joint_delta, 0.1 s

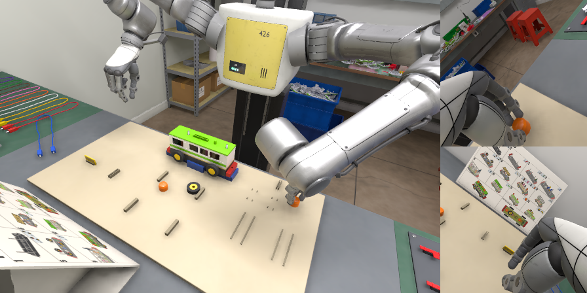R joints 117 89 -112 136 -113 58 -102, 471 -262 185, 0 0 -100, 100 0 0, 3, tips 16 37 134, 17 65 135, 7 47 80, -11 44 71. L joints 93 61 -113 94 -64 91 17, 484 299 60, 0 0 -100, 92 -40 0, 15, tips 16 -34 134, 26 -67 135, 6 -64 135, -11 -45 61. Torso joints 650. Base. Camera 943 293 505, -73 -35 -59, -47 88 6

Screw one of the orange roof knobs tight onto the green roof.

R501501500499502500498501t500500500i500500500m500500500r500500500 L511506511503610470656485t501485496i498510497m500504498r500498500 T499 B500500500
